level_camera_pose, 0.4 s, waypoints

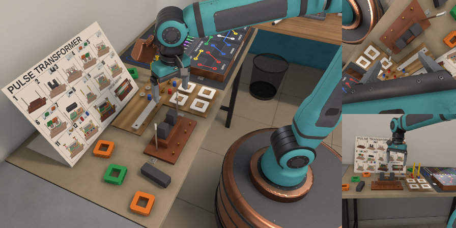R -3 578 682, -1 100 1, -82 0 -58, 101. Camera 726, 0 70 71, 100 0 0
R499644421499600501418500442101

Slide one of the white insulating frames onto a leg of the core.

R504658442501600506402500520101
